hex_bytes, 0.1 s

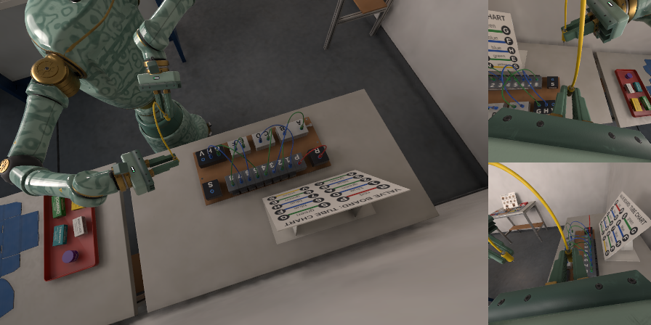R -248 605 222, 80 38 47, 51 0 -86, 12. L -286 609 378, 3 65 -76, -100 0 -5, 12. Base. Camera 1801, -7 94 33, 100 7 0

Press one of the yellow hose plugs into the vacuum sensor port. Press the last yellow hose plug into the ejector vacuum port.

7BA7FF819800800800FFF7CA80482F800800800FFF800800800
